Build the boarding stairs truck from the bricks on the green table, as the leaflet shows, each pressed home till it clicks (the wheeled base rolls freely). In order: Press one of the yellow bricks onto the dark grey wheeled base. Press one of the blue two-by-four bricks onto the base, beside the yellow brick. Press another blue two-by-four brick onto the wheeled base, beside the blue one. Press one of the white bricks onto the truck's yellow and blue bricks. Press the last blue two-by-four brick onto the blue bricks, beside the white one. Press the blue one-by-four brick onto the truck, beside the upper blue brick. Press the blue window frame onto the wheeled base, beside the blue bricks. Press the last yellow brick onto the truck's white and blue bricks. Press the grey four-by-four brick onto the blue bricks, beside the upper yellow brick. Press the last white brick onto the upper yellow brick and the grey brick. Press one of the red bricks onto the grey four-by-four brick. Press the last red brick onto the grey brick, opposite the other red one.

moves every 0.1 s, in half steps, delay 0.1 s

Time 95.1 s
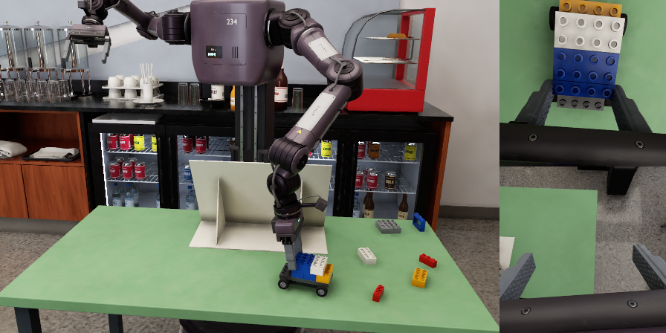C518 R368532613499575434400496497110e399504723 L532652505517598495468500405062e565539548

hold
hold
hold
hold
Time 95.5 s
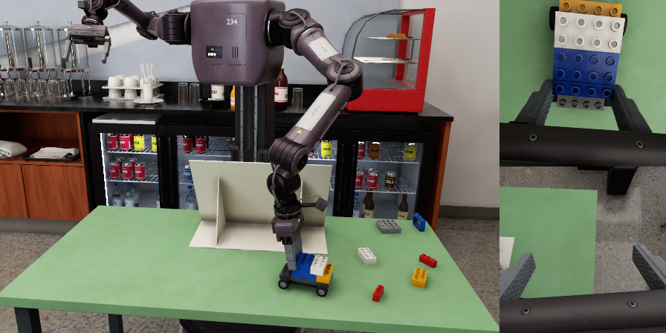C518 R368532613499575434400496497110e399504723 L532652505517598495468500405062e565539548

hold
hold
hold
hold
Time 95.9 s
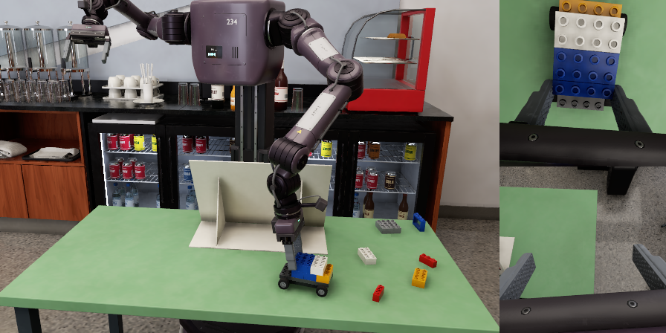C518 R368532613499575434400496497110e399504723 L532652505517598495468500405062e565539548

hold
hold
hold
hold
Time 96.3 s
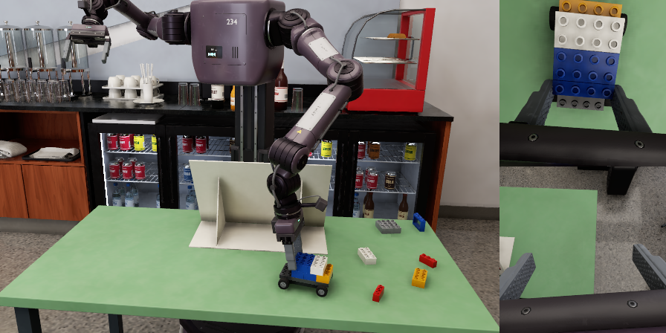C518 R368532613499575434400496497110e399504723 L532652505517598494468500405062e565539548

hold
hold
hold
hold
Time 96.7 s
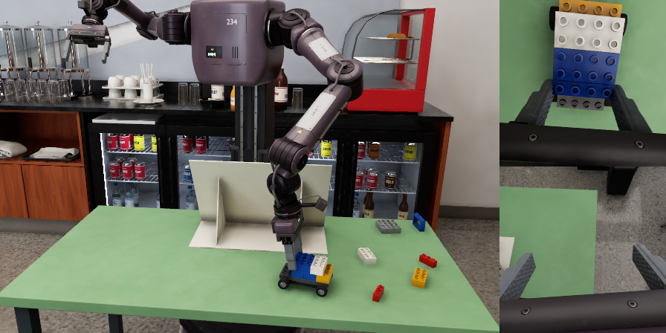C518 R368532613499575434400496497110e399504723 L532652505517598495468500405062e565539548

hold
L504506501
L504500501500500500516
hold
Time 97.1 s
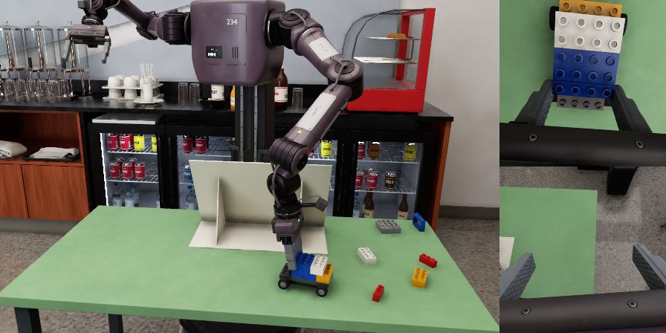C518 R368532612499575434400496497110e399504723 L532652505517598495468501405062e566539548

hold
hold
L502500501
hold
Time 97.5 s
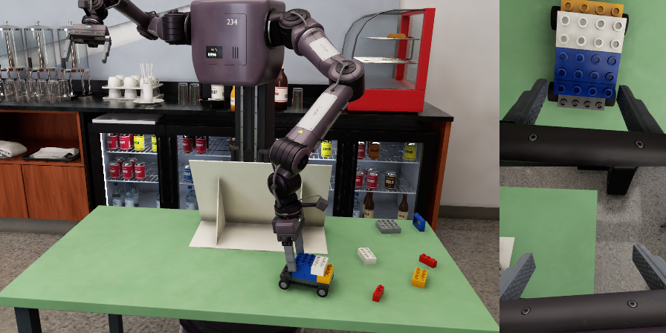C518 R368532613499575434400496498110e399504723 L532652505517598494468500405078e566539548

L502496501
L502480501
L504464501500500500505
L522452502
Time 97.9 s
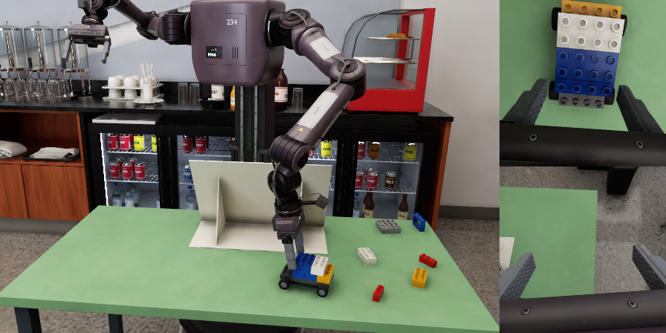C518 R368532613499575434400496497110e399504723 L532648505517598495468500405078e568537548

L547446505498498499500
L579448508498494496500
L605456511498492493500e562456522
L618464517498492490500
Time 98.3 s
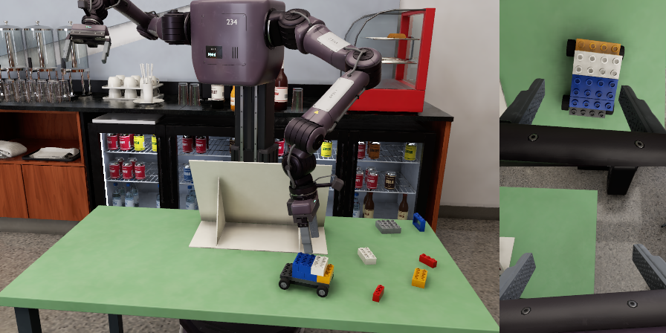C518 R368532613499575434400496497110e399504723 L548637507520598494471500404083e581528552

L622470522498492490500
L622476528498490490500
L621480535498490490500
L620484547499490489500
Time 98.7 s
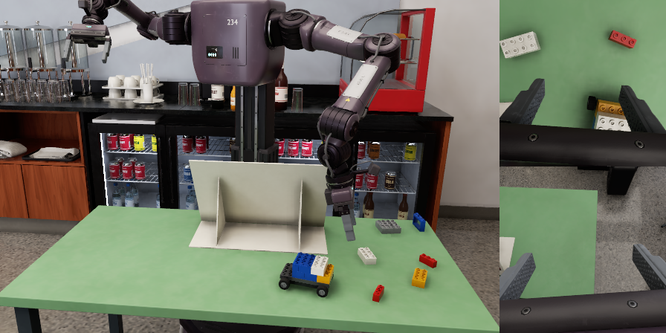C518 R368532613499575434400496497110e399504723 L575631513528596494478500402083e594520562

L613488554498490490500
L610494565498492490500
L605498574499492489500
L596502582498490490500
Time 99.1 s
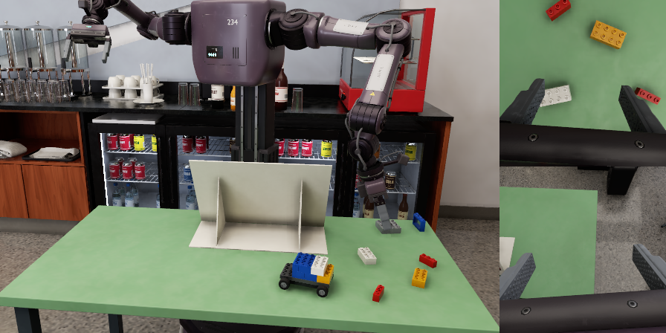C518 R368532613499575434400496497110e399504723 L599630526536593495485500401083e603510573

L588506591498490490500
L581512597498490490500
L572516601500492490500
L565518607500492490500
